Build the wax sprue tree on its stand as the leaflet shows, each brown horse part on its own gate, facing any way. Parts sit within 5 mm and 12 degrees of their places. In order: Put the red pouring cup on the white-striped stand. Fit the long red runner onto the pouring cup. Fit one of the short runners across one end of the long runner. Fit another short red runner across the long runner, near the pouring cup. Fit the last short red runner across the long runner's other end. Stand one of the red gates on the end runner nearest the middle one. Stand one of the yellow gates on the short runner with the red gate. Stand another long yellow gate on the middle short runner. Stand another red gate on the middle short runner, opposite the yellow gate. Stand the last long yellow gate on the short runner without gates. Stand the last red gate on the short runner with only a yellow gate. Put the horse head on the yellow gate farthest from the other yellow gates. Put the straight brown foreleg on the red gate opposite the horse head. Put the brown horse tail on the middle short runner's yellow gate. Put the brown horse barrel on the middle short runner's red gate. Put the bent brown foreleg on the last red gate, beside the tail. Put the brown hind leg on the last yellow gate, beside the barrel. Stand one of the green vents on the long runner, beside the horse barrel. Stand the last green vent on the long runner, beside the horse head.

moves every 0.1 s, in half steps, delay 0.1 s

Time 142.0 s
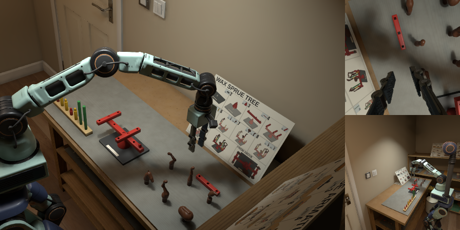C539 R543756517499600500425500434039e457667513

hold
hold
hold
hold
B500496500
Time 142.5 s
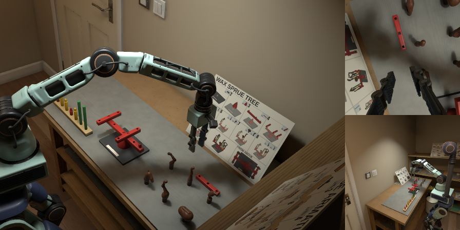C539 R543756517500600500425500433039e457667513

B500489500
B500481500
B499474500
B499471500
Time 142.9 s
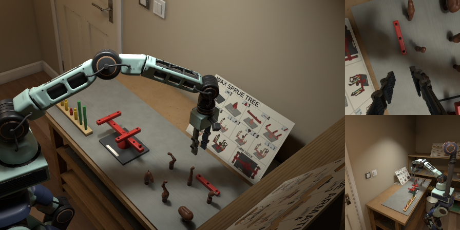C539 R547756511500600500425500433039e461667507

B499470500
B500470500
B500471500
B500477500
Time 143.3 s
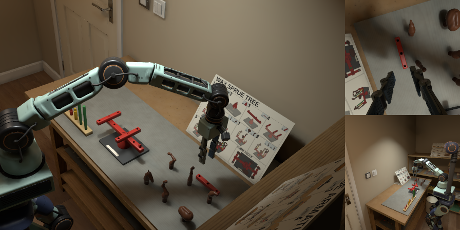C539 R554756499500600500425500433039e468667495

B499483500
B500490500
hold
hold
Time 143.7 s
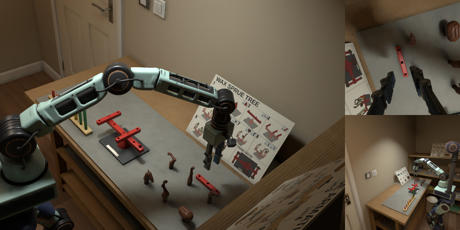C539 R557756495500600500425500433039e471667491

hold
hold
hold
R500520500
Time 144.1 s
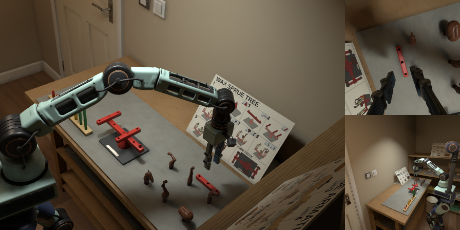C539 R557756495500600500425500433039e471667491

R500544500
R500562500
R502568500
R502570500
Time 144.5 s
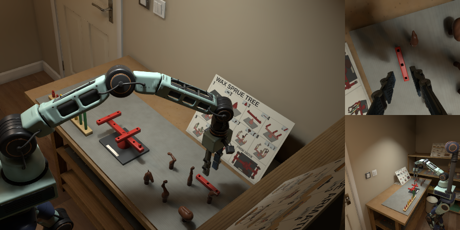C539 R557770495500600500425500434039e473672492

R500570500
R500566502
R502556502
R502538500
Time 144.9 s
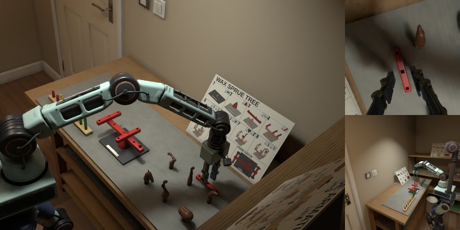C539 R557782495500600500425500434039e476679492

R500526498
hold
R500504500
hold
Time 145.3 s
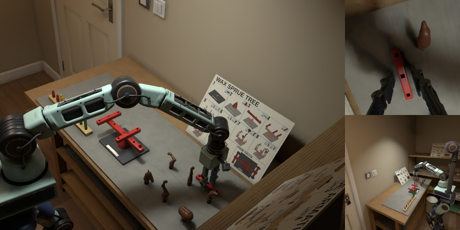C539 R557786495500600500425500434039e476680492

R500500500500500500461
hold
hold
hold
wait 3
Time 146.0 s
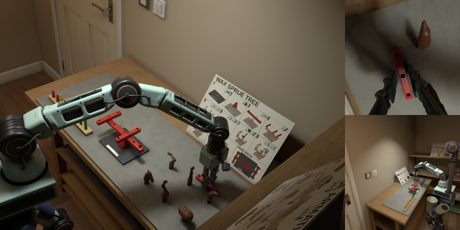C539 R557786495500600500425500434018e476680492

hold
hold
hold
R500482500
R500460500
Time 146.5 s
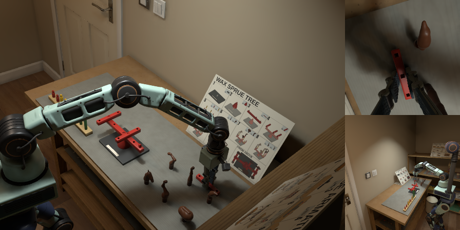C539 R557783495500600500425500434018e476680492

R500438500
R498428500
R494422503500498500500
R486418505500492500500
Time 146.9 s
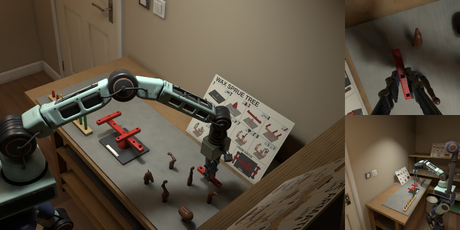C539 R556767495501600500426501433018e473671492

R469424513500478502500
R448436520498462502500
R427460528498452502500
R413482535500446502500
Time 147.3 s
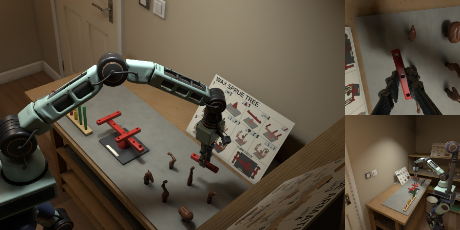C539 R543755501501600500450500414018e463656493

R411498538500442502500
R409502538498438502500
R413504535498438502500
R413506535500438502500
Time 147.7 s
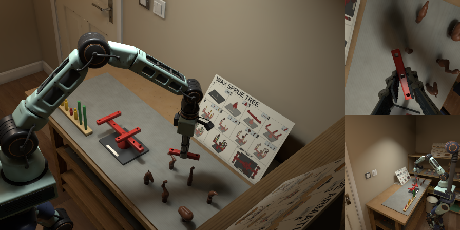C539 R526756508500600500489500401018e450643494

R415506533500440502500e452462499
R413504535500440502500
R407506538500438502500
R409506536498442502500
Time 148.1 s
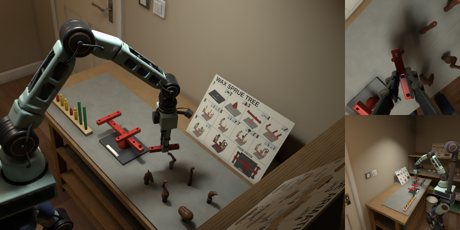C539 R503757516500600500541500409018e439634493

R417504535498450502500
R423504532500458502500
R440504522500472502500
R459504514500482500500
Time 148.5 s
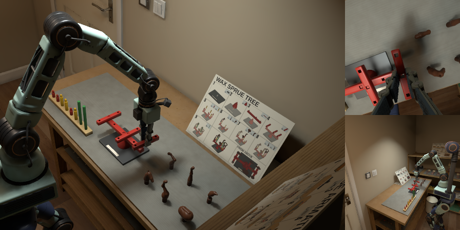C539 R489758522500600500563500423018e431630491

R481502510
R494500503500498502500
hold
hold
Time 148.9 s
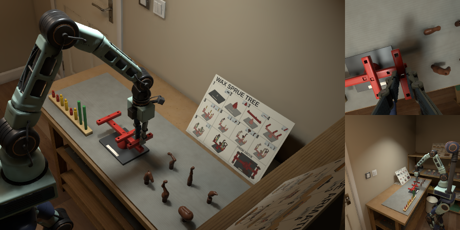C539 R487758523500600500566500425018e430629491

R500510500
R500518502
R500522502
R500520500
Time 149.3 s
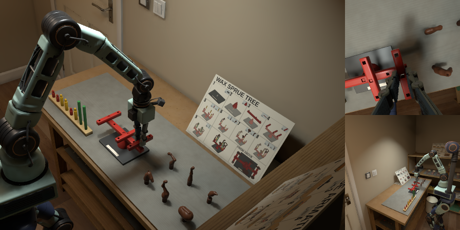C539 R487762523499600500566500425018e432631492

R498520500502500498500
R500520500
R500512500
hold
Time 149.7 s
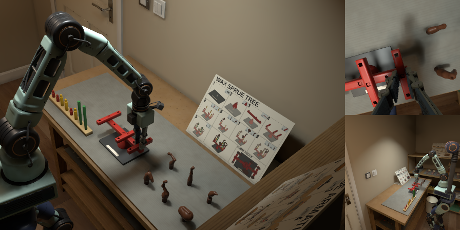C539 R487765523500600500566500425018e433632493

hold
R500500500500500500512
hold
hold
hold
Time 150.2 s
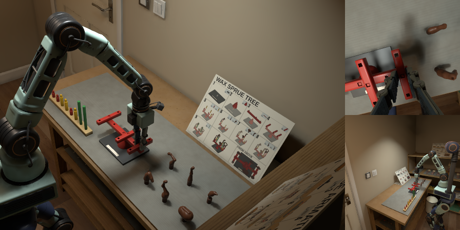C539 R487766523500600500566500425030e433632493

hold
hold
R500480500
R498456500
R491438507500496500500
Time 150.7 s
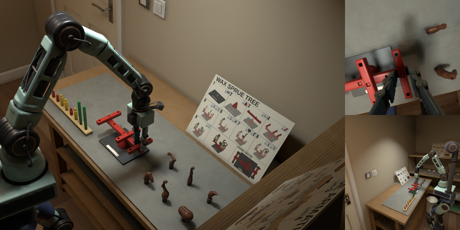C539 R487762523500600500566500425030e431630492

R482432516498492500500
R461438534498486500500
R443454550500480500500
R430476562500476502500
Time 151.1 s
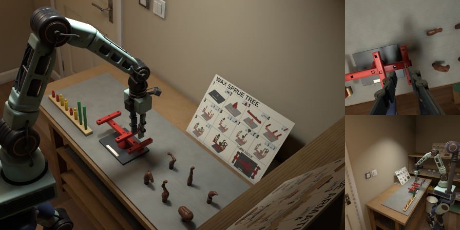C539 R480749529501600500572500431030e421625488

R425492566500474502500
R421498571500470500500
R421500569500468500500
R419500571500466502500
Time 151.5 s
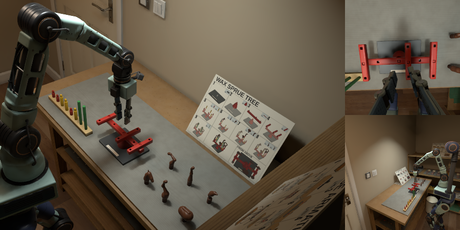C539 R461746545501600500587499450030e416624490

R419500571500466502500
R421500569500466500500
R421500569500464500500
R423498570500464502500
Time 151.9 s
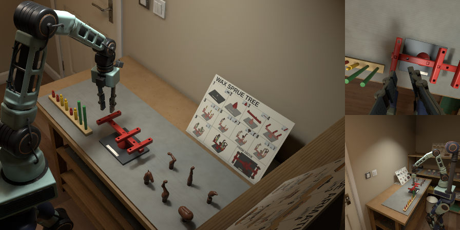C539 R444746561501600500597499476030e413626496

R421498571500464502500
R419500571502462502500
R419500569502462500500
R421498571502464500500
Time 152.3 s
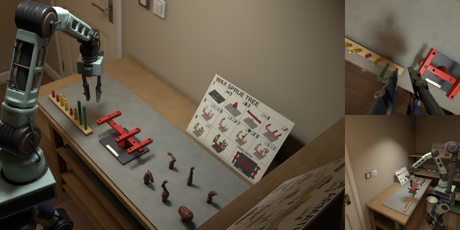C539 R428746574500600500600500500030e411629504

R419498571500464500500
R423500569500464500500
R421500569502466502500
R421498569502468502500
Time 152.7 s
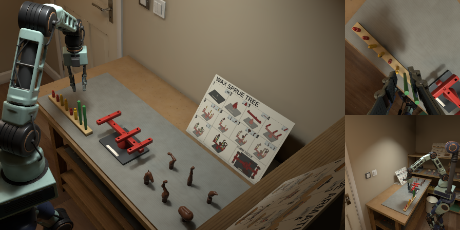C539 R410746590500600499596500528030e409635514

R423498569500468500500
R421500571500468500500
R421502569502472500500
R423504567502474502500
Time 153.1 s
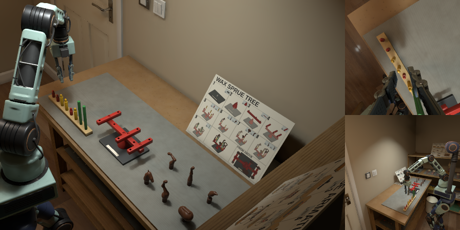C539 R393746605500600499586500551030e404644526

R425514566502476502500
R439536555502482500500
R454556541502488500500
R474566525
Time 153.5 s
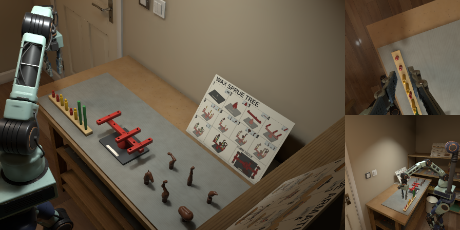C539 R377753619500600499576500565030e397657538

R487570511
R496560502
R500542500
R502522500
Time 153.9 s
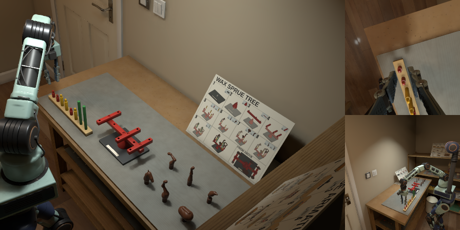C539 R375765620500600499576500565030e396663541

hold
hold
hold
R497510488500498500500
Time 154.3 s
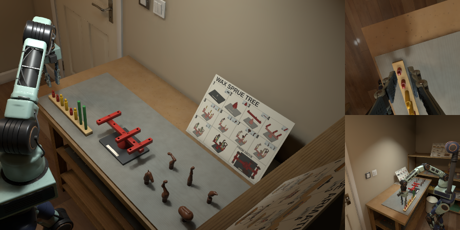C539 R375767620500600500576500565030e396663541

R496524480500496500500
R496538482500496500500
R497548490e493512507
R498546496e491516507
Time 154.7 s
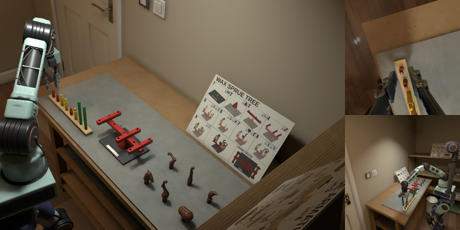C539 R375774617500600500575500566030e396664542

R500536498
R502526500
R500520500
hold
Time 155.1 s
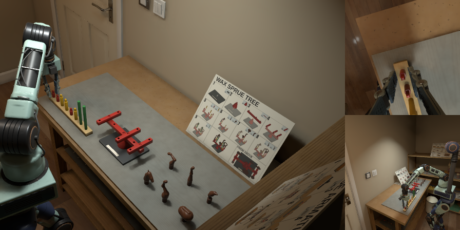C539 R375781617500600500575500566030e395667543

hold
R502498500500500500470
hold
hold
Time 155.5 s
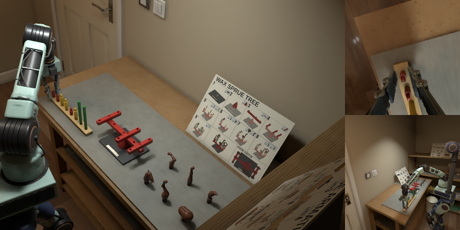C539 R375781617500600500575500566021e395667543

hold
hold
hold
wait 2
R500482500
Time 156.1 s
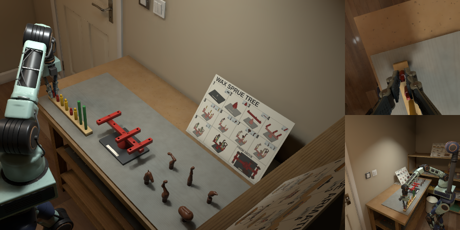C539 R375781617500600500575500566014e395667543

R500462500
R502440498
R507428493
R522422484
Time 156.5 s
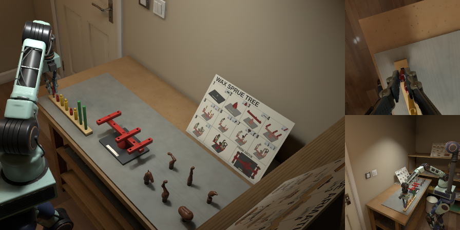C539 R375771617500600500575500566014e396660540

R537430472
R558448460
R573468448
R582484441
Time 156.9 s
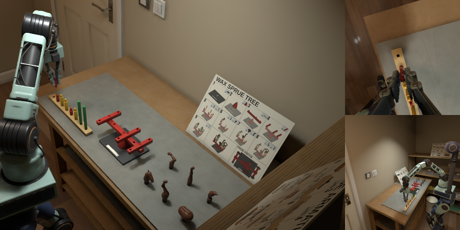C539 R388757608500600501575500566014e403648530

R586492441
R586496441
R588496438
R588496436
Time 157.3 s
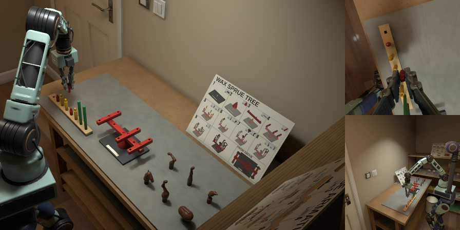C539 R404756596500600501575500566014e412639519

R588496438
R586496439
R586496439
R586496439
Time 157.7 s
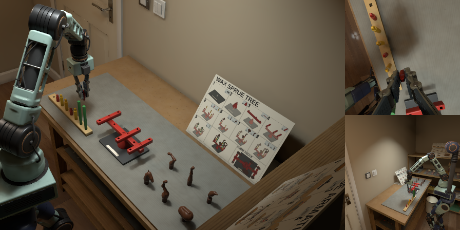C539 R424755582500600501575500566014e418633509

R586496439
R586496439
R588496438
R590496438
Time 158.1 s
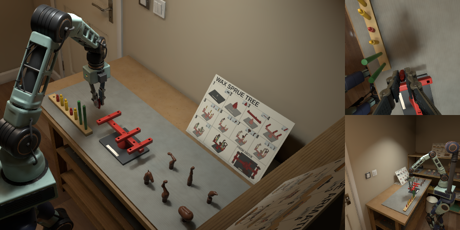C539 R445754567500600501575500566014e424630500

R588496436
R588496436
R588496436
R588496438
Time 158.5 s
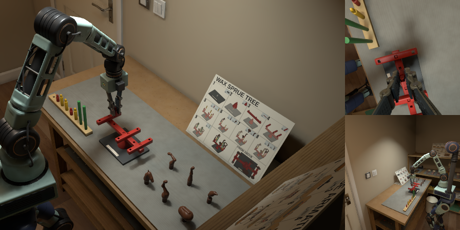C539 R462753555499600501575500566014e429629492

R588496438
R586498439498502498500
R586496439
R577496446
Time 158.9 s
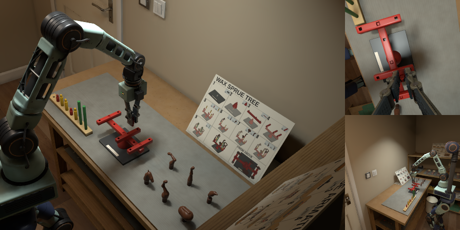C539 R484752539500600500575500566014e435631487

R565498453
R549508467
R528516481
R513510491
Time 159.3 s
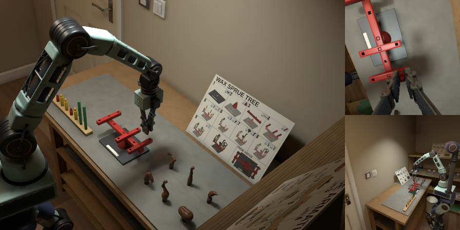C539 R495753532500600500575500566014e440633485

hold
hold
hold
hold
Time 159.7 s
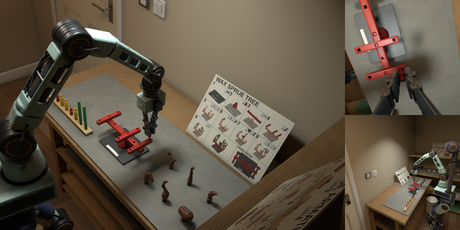C539 R496754531500600500575500566014e441633485

hold
R500512502
R500522502
R500524502
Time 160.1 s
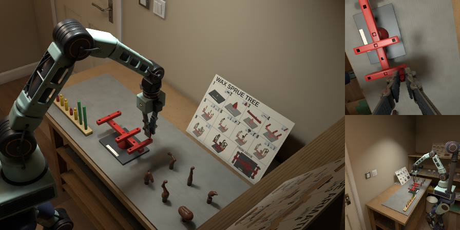C539 R496757531500600500575500566014e442634485

R500518500
R500520500
R500520498
R500512498
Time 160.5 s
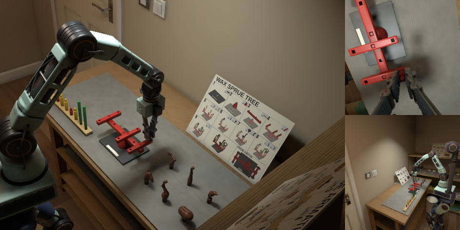C539 R496761531500600500575500566014e444635486

hold
R498500500
hold
hold
